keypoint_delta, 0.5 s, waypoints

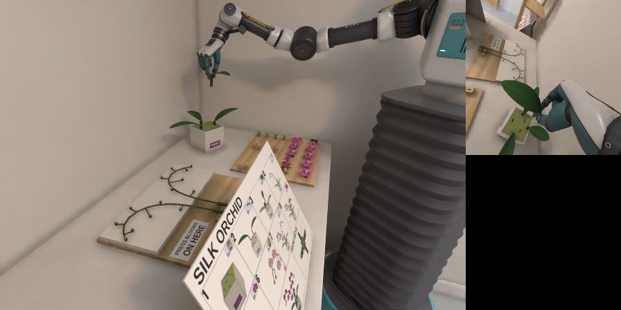R -85 203 1085, 0 100 0, -71 0 -70, 1, tips 15 35 124, 16 56 126, 6 45 63, -10 43 56, -22 42 51. Base. Camera 1333, 1 46 89, 100 -2 0

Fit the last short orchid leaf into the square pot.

R500629499498501498504501504t501514495i503485494m500500500r500500500l500500500
